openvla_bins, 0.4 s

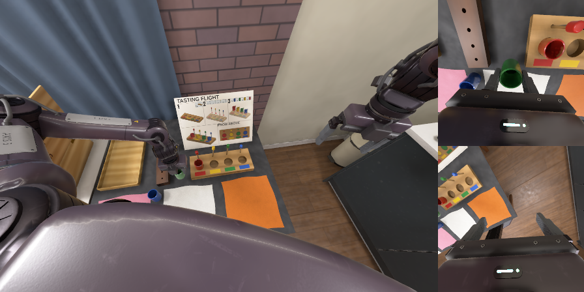R 352 -5 418, 0 55 83, 97 21 -14, 110. L -193 123 696, 0 54 84, 99 -10 6, 45. Base. Camera 753, 0 -55 -83

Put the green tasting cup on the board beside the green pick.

128 128 128 128 128 128 255 171 120 121 128 128 128 92 128 128 128
